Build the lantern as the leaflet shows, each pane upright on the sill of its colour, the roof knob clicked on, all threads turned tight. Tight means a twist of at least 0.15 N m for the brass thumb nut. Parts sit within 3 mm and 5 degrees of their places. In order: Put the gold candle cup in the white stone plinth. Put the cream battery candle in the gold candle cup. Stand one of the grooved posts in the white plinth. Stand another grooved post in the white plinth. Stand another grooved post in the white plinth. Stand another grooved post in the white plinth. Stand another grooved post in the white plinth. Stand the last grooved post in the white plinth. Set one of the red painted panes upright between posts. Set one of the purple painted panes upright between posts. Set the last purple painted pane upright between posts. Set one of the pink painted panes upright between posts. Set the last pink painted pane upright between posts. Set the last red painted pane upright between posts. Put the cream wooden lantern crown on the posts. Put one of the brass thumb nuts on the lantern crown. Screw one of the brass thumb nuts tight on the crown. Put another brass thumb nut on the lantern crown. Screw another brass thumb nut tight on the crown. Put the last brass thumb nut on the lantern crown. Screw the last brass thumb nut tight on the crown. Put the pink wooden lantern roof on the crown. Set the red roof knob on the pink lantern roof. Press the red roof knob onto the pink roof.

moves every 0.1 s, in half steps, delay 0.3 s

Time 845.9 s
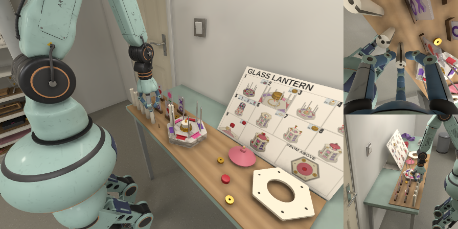C536 R468605412500600500591500459023t500480646i517510646m483510646e451460389

Rt500514493i482489489m518489489
Ri483490490
Rt500514493m518490489
Rm517490490
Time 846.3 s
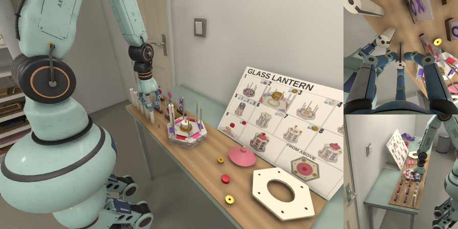C536 R468605412500600500591500459016t500483645i513507645m486508645e451460389

Rt500513494
R500496500
R500478500
R499454498i485492491m516491490
R502426495
R508406489
R526400470
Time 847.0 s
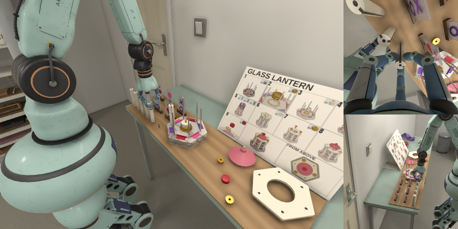C536 R468600412500600500591500459016t500483645i513507645m486508645e447457386

R543404449
R556412434498498501500
R562422425
R565434421t500512494m515491491
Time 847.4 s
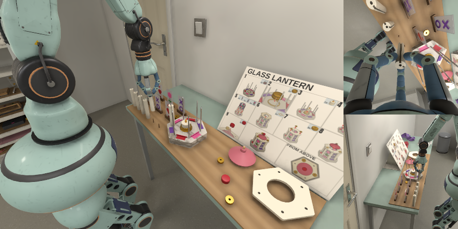C536 R472581408500600501591500459016t500483645i513508645m486508645e437450373

R567446420
R561462427497498499500
R551476439
R535494457
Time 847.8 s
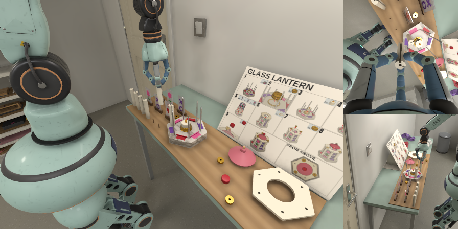C536 R485565392499600501591501460016t500483645i513507645m486508645e428446361

R519508475
R510508489
hold
hold
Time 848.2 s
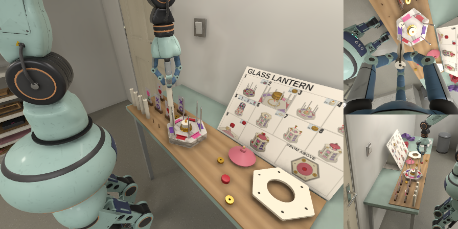C536 R495562380499600500592501461016t500483645i513507645m486508645e429446360

hold
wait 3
R501516502501500502500
R501528502500498504500
R502526499
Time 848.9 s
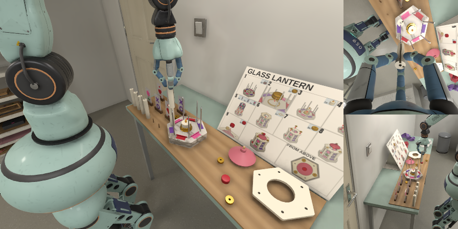C536 R495562379500600500592500461016t500483645i513507645m486508645e429446361

R500518500
R498510501
R500504500
hold
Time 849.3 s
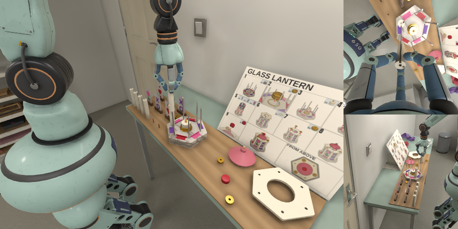C536 R495567379498600500592502461016t500483645i513507645m486508645e434447362

R500500500
hold
hold
R493502503
R489504505
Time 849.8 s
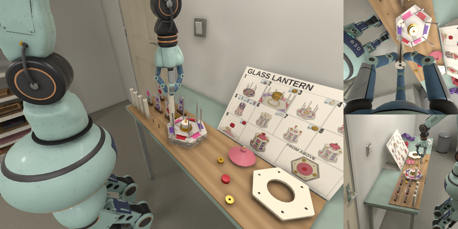C536 R495568380498600500592502461016t500483645i513507645m486508645e434447362

R492508502
R498512501
R505516497
R509522496
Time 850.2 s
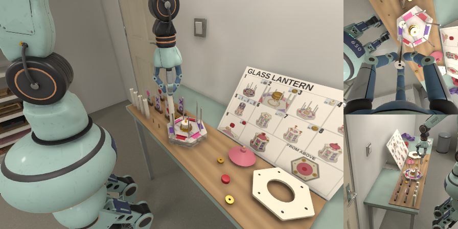C536 R494568380498600500592502461016t500483645i513507645m486508645e434447362

R507532497
R502542499
R500552500
R500558500
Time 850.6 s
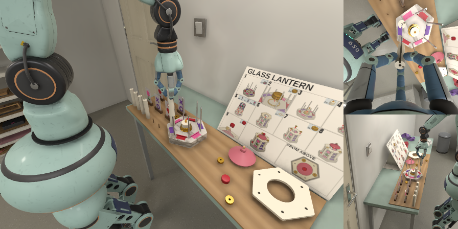C536 R495572380498600500592502461016t500483645i513507645m486508645e437448363

R502560499
R502560499t500513493i486492492m515490491
R500556500
R498550501
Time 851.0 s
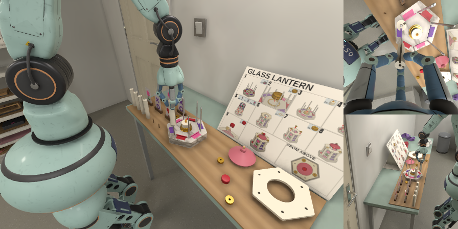C536 R495586380497600500592502461016t500483645i513507645m486508645e449452367

R500538500
R500522500t500514493i485491491m516490490
R500510500
hold
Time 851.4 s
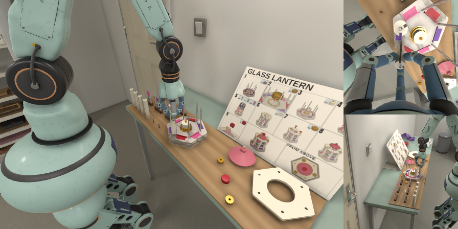C536 R495597380497600500592502461016t500483645i513507645m486508645e458457370

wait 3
R500500500t500507497i492495496m509495496
Rt500501500i499500500m501500500
Rt500498500i502501500m498501500
Rt500496500i503502500m497502500
hold
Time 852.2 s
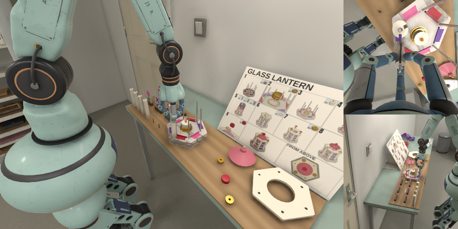C536 R495598380498600500592502461018t500483646i514508646m485509646e459457370

hold
R500478500i503501500m498501500
R500454500t500499501i503502501m498501501
R500434500t500498501i503502501m498501501
R498420501t500496501i504502501m496502501
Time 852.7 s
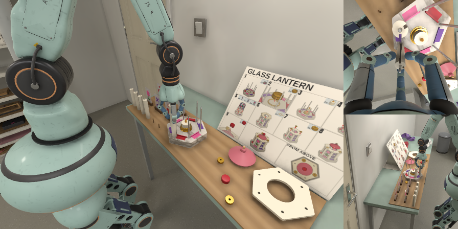C536 R495597380498600500592502461024t500479646i516510645m483510646e457457369

R492426511500498500500
R481440522500494500500
R464464546500488500500i501501500
R446488569501484502500
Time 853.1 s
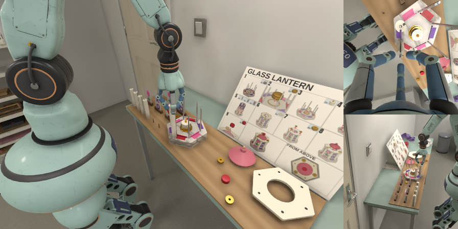C536 R495582380498600500592501462031t500476647i520512646m480512647e443450365

R434508581501480502500
R432522587500478500500
R429534588502478499500
R430542586503478501500
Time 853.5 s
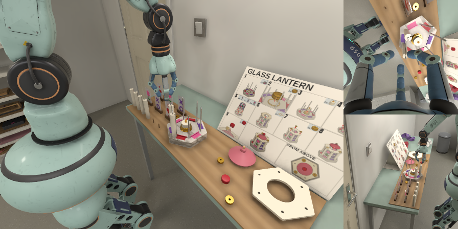C536 R486576391499600500596501471035t500475647i522513646m478513647e436448366

R434546581503478501500
R440550574503480501500
R449548561503484501500
R462544546503488501500
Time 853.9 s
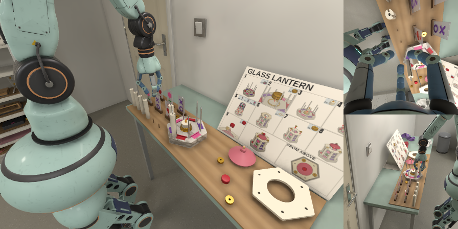C536 R471583410500600499599500487035t500475647i522513646m478513647e438450375

R477534531
R486526518501496502500
hold
R498506501
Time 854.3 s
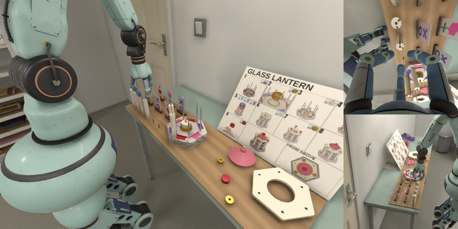C536 R461592421500600499600500498035t500475647i522513646m478513647e440454384

R500502500502500499500
R500500500
hold
hold
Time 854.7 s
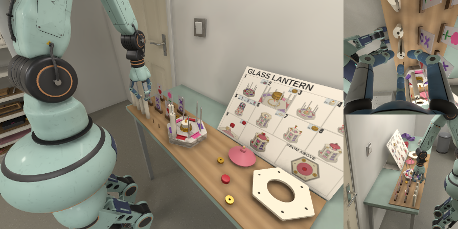C536 R460596424499600500600501500035t500475647i522513646m478513647e442456388

hold
R502514499
R504528498
R502532499
R500528500t500505500i496498500m505497500
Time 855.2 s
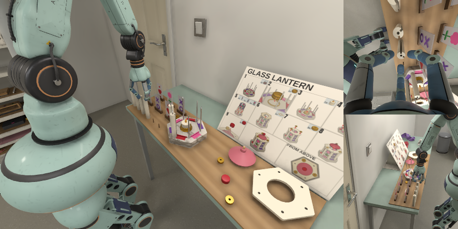C536 R460596424500600500600500500035t500475647i522513646m478513647e442456389

R500526500
R500522500t500505500i496498500m505497500
R500512500t500505500i496497500m505497500
Ri496497500
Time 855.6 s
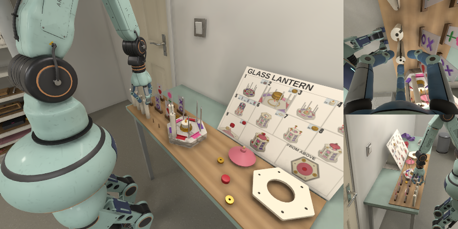C536 R460603423500600500600500500031t500477647i520512646m480512647e445460394

Rt500503499i496498499m505497498
Rt500507497i491495496m510494495
hold
Ri493496496m508496496
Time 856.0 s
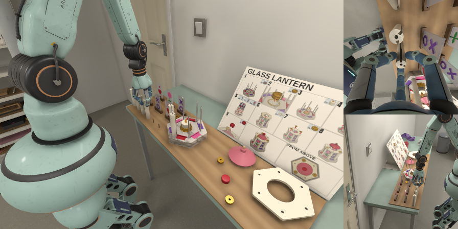C536 R460605423500600500600500500020t500482647i516509647m485509647e446461395

hold
Rt500505498i494497497m507496497
R500498500
R500478500i493496497
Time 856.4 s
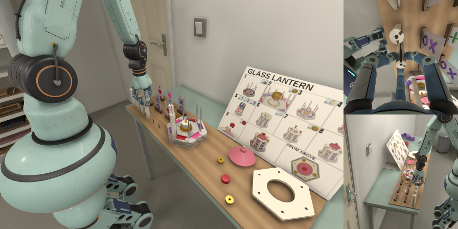C536 R460605423500600500600500500018t500484646i515509646m486508646e446461395

R500452500
R499422498
R505400496
R521394479498492501500
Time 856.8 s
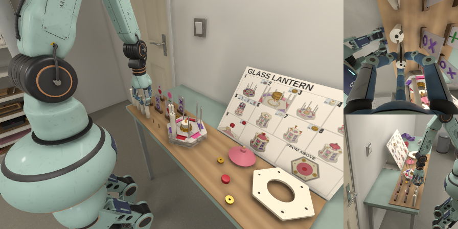C536 R460601423500600500600500500018t500484646i515509646m486508647e444458391

R541404459498486501500
R561422441500480500500i494497498
R574438426500474500500
R581454418497470499500
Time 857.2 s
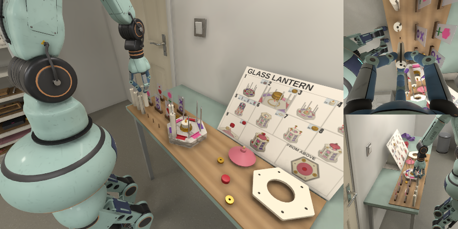C536 R463580420500600500600500504018t500483646i515508646m486508647e433448372

R586464414497470499500i494497497m506497497
R587474413497470499500t500504498
R589482412497468499500i495498497m505497497
R588488410497468499500
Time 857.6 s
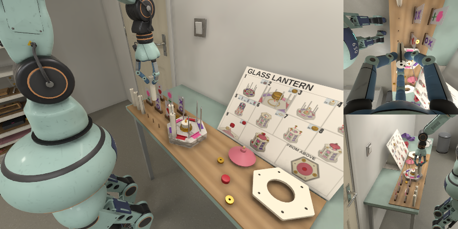C536 R477568406500600501598500521018t500484646i515509646m486508647e429446364

R584494415497470499500t500505498i494497497m506496497
R574498426496474497500t500506497i492496496m508495496
R562502438496480497500t500508497i490495496m510494495
R541508456497486499500i490494495
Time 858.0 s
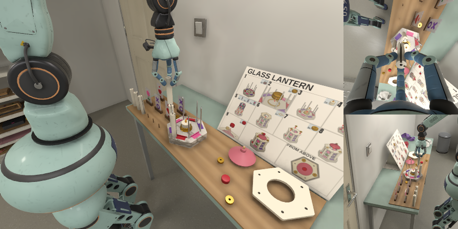C536 R496564388499600501590500543018t500484646i515509646m486508646e433447363

R525510473497490499500i490494495m511494494
R514506487
Rt500507497i491495496m509494495
Rt500506497i492496496m508495496
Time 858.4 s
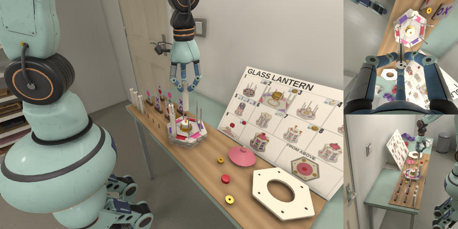C536 R509564374499600501582501557017t500484646i515509646m486508646e442449362

hold
Ri493496497
hold
Ri492496496
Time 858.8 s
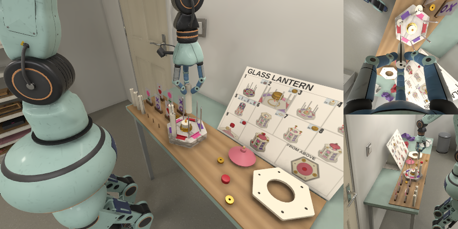C536 R510565373500600500581500558017t500484646i515509646m486508646e442449362

hold
hold
R499514498500502500500
R499526498501504502500
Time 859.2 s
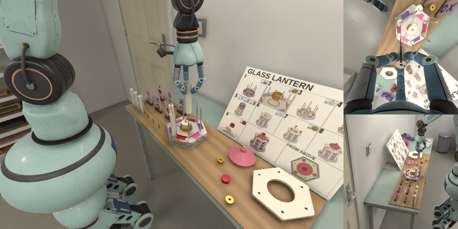C536 R510565373500600500581500558017t500484646i515509646m486508646e442449362

R499524498
R500516500502502499500
R500508500
R500502500
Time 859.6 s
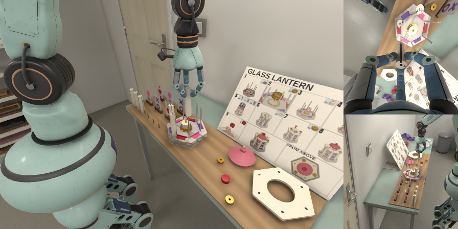C536 R510568373499600500582501557017t500484646i515509646m486508646e444450363

R500500500
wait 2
R500520500
R500542500
R500556500
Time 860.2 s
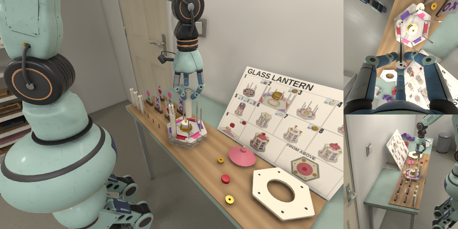C536 R510570373499600501583500556017t500484646i515509646m486508646e445450363

R500562500
R500564500
R500564500
R500560500
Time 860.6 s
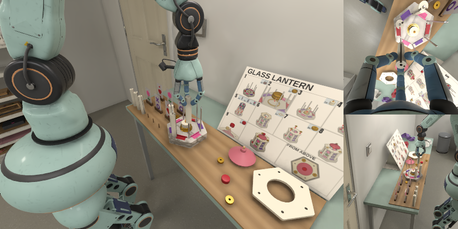C536 R510579373499600501583500556017t500484646i515509646m486508646e453454364

R500554500
R500540500
R500524500
R500510500
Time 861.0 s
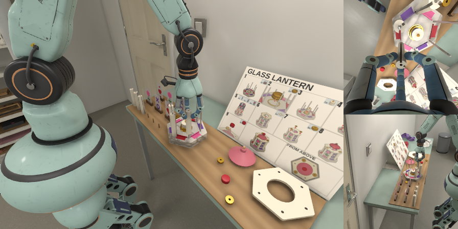C536 R510593373499600501583501556017t500484646i515509646m486508646e463459366

hold
hold
hold
Rt500507497i491495496m509495496
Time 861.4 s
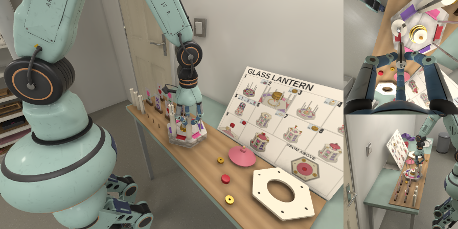C536 R510598373499600501583500556017t500484646i515509646m486508646e465461367

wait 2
Rt500503498i495498498m505498498
R500500500t500499500i499500500m500499500
Rt500498500i502501500m498501500
Rt500496500i504502500m496502500
Rt500496500i504502500
Rm497502500
R500496500t500497500i501501500m498502500
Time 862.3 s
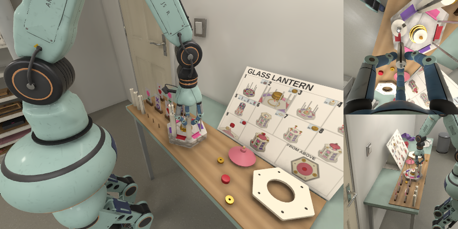C536 R510598373499600501583500556021t500482646i516509646m484509647e465461367

R500476500i501501500m498501500
R500454500
R498436501m499501500
R493428508498504501500t500497500i502501500m498502500
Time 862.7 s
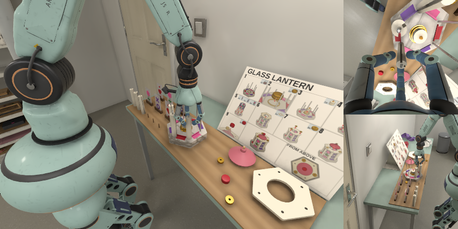C536 R510597373499600501583500556028t500478646i520511646m481511646e464460366

R473436528498514501500
R453452551500526500500
R433470573500538500500m499500500
R421486585501544502500
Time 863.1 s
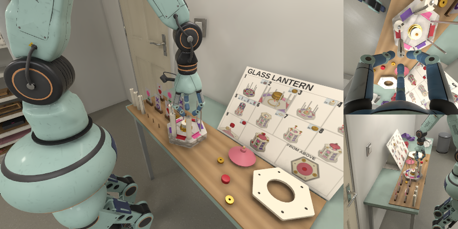C536 R509585373499600500583500555031t500476646i520512646m480512646e455455365

R414498591501546502500
R412506592501548502500
R414514591501548502500
R415520592503548501500
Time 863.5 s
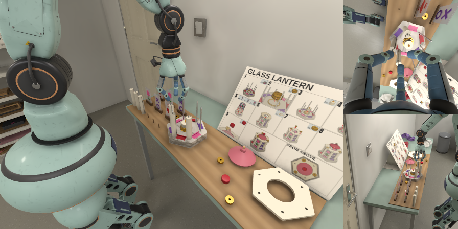C536 R493577390500600500596500527035t500474646i522513646m478513646e440449367

R414524591503548501500
R416528590504546503500
R417536587504544503500
R423540582501542502500
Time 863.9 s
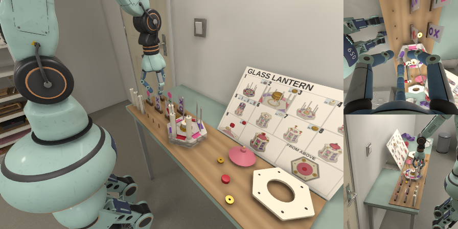C536 R477580408501600499600499496035t500474646i522513646m478513647e437449371

R435544570501536502500
R449546552503528501500
R469540532503516501500
R485530516503508501500
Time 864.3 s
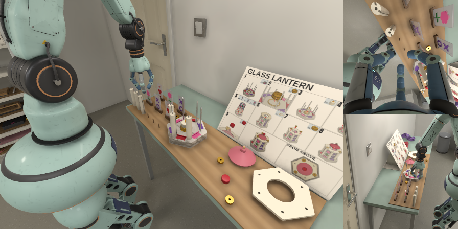C536 R457588428501600499591499460035t500474646i522512646m478513647e437454386

R496516506
R498506501501500502500
hold
hold
